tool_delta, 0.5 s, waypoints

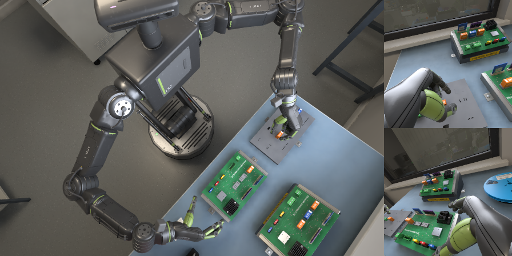R 10 738 -85, 55 53 65, 76 -1 -65, 96, tips 15 -12 123, 21 106 124, 4 106 125, -13 107 122, -28 104 102. L 289 764 188, -30 88 -37, -78 0 63, 12, tips 15 -28 124, 15 -66 125, 6 -43 74, -10 -40 66, -22 -39 59. Base. Camera 842, -6 96 28, 100 6 0

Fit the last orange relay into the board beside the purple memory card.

R499501500 L457488525501500499500t500500500i500500500m500499500r500499500l501500500 B500500500
